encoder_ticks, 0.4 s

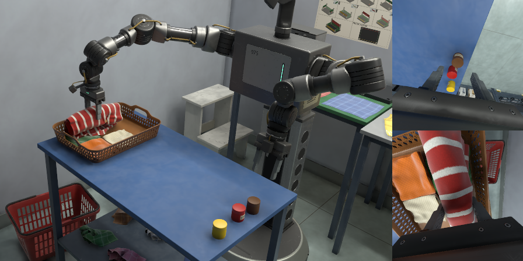R joints 104 41 -131 55 -69 26 -76, 603 -527 98, 0 0 -100, 3 -100 0, 60. L joints 119 38 -126 129 -62 -8 -5, 479 270 147, 26 0 -97, 1 100 0, 64. Torso joints 703. Base. Camera 1591 918 947, -67 -58 -47, -68 73 7
3226,2514,560,2678,1265,2345,1181,60,3402,2486,619,3514,1344,1962,1988,64,703,0,0,2048

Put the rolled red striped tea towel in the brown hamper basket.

3199,2514,559,2658,1288,2346,1174,50,3402,2487,619,3516,1344,1961,1988,64,703,0,0,2048
